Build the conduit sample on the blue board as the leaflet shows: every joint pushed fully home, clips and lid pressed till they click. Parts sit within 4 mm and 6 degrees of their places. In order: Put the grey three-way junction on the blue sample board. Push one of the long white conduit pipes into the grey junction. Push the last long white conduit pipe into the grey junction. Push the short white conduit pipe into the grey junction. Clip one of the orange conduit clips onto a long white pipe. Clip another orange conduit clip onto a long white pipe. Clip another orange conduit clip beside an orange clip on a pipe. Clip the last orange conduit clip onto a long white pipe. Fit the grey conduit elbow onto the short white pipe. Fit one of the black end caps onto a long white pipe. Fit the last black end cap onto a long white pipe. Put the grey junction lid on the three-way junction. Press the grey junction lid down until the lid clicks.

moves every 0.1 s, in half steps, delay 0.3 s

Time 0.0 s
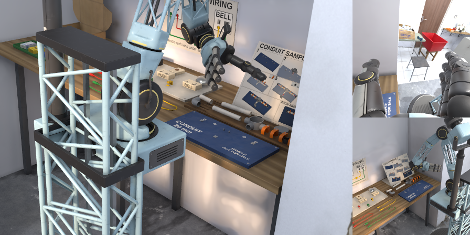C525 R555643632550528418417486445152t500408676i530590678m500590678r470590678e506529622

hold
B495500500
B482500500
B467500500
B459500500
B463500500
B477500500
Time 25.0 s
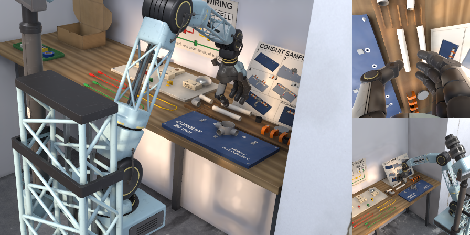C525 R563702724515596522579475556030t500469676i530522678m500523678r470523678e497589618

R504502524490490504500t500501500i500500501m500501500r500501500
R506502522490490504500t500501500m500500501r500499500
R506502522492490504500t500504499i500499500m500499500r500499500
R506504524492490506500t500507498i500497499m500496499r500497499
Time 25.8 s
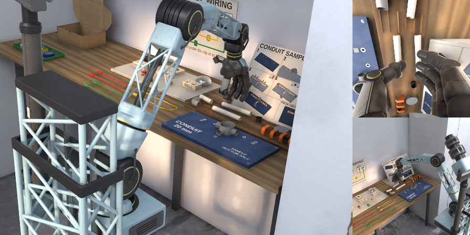C525 R565703735506599510570489571020t500478674i530521678m500521677r470521677e506598630

R506508520492492504500t500499500
R504510518494492504500
R504510516496492504500
R502508514496494504500
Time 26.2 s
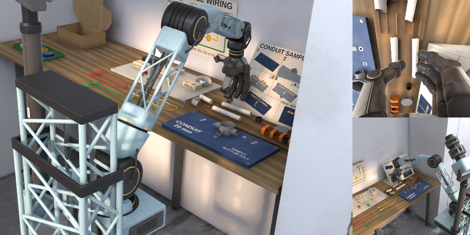C525 R566704739503600504566495575025t500475676i530523678m500523678r470523678e510603636

R502504510
hold
R500500500500500500500
hold
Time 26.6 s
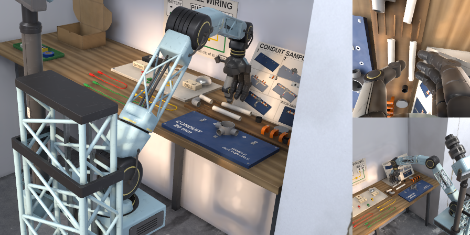C525 R567706742500600501562500579026t500475676i530523678m500524678r470523678e513608641

R500504500
R504514500500498500500
R506530502498498502500
R504538504
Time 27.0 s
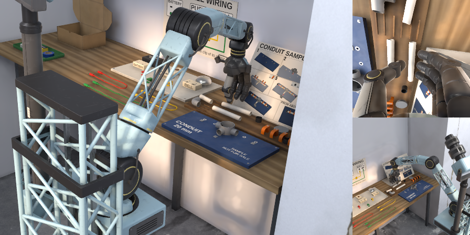C525 R567706742500600500562500579026t500475676i530523678m500524678r470523678e514609642

R502534502500500500500
R500526500
R500520498
R500510500
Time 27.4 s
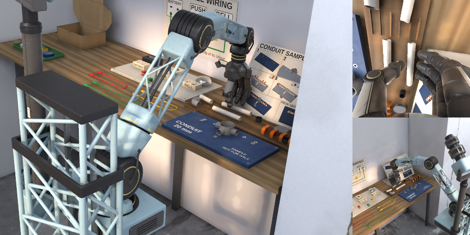C525 R567713743499600499561501579026t500475676i530523678m500524678r470523678e515611644

hold
hold
hold
R500500500t500504500i500497500m500497500r500498500
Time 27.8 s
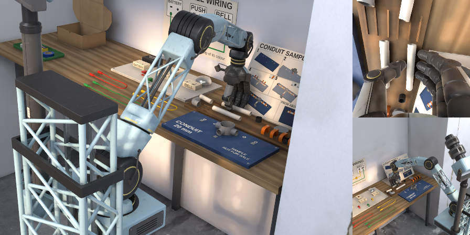C525 R567716743499600500561501579026t500475676i530523678m500524678r470523678e516612645

R500502500t500505500i500495500m500496500r500496500
Rt500505500i500495500
Rt500505500i500495500m500496500r500496500
Rt500502500i500495500m500496500r500496500
Rt500500499i500500499m500496501r500501501
Rt500502499i500499499m500501500r500501500
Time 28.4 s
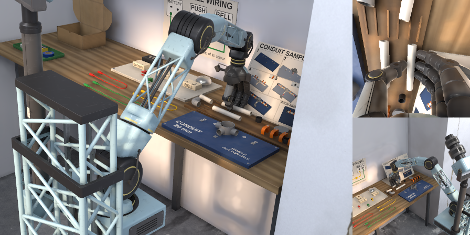C525 R567716743499600500561501579019t500478676i530519678m500520678r470519678e516612645

Rt500506498i500497499m500499499r500498499
Rt500510497i500495499m500497498r500495498
R500494500t500512496i500494498m500495498r500494498
R500482500
